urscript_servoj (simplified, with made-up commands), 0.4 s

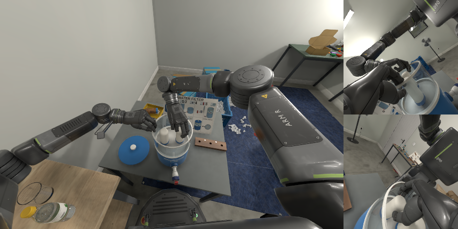R joints 97 7 -114 66 -46 109 39, 399 -72 236, -20 -5 -98, -94 -29 21, 46, tips 15 16 124, 24 77 126, 6 77 126, -10 41 61, -22 40 55. L joints 57 49 -68 97 143 -52 -85, 407 63 246, -7 -64 -77, 8 76 -64, 1, tips 15 -37 124, 24 -54 125, 6 -53 125, -10 -43 56, -22 -42 51. Torso joints 276. Base. Head -4 46. Camera 100 -4 699, 65 -5 -76, -7 -100 0
right: servoj([1.6905, 0.1231, -1.9889, 1.1554, -0.8040, 1.9006, 0.6749])
right: rq_move(133)
right: set_thumb([0.015, 0.016, 0.124])
right: set_index([0.024, 0.077, 0.126])
right: set_middle([0.006, 0.077, 0.126])
right: set_ring([-0.010, 0.041, 0.061])
right: set_little([-0.022, 0.040, 0.055])
left: servoj([0.9894, 0.8601, -1.1941, 1.6901, 2.4956, -0.9148, -1.4870])
left: rq_move(251)
left: set_thumb([0.015, -0.037, 0.124])
left: set_index([0.024, -0.054, 0.125])
left: set_middle([0.006, -0.053, 0.125])
left: set_ring([-0.010, -0.043, 0.056])
left: set_little([-0.022, -0.042, 0.051])
set_torso([0.276])
set_base([0.000, 0.000, 0.0000])
set_head([-0.0703, 0.8000])

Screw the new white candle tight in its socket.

right: servoj([1.7774, -0.0276, -2.0567, 1.3912, -1.2056, 1.9734, 0.1242])
right: rq_move(136)
right: set_thumb([0.015, 0.017, 0.124])
right: set_index([0.024, 0.077, 0.125])
right: set_middle([0.007, 0.076, 0.125])
right: set_ring([-0.010, 0.041, 0.065])
right: set_little([-0.022, 0.040, 0.058])
left: servoj([0.9855, 0.8585, -1.1916, 1.6879, 2.4996, -0.9158, -1.4925])
left: rq_move(255)
left: set_thumb([0.016, -0.052, 0.119])
left: set_index([0.022, -0.046, 0.122])
left: set_middle([0.005, -0.047, 0.122])
set_base([0.000, 0.000, -0.0001])
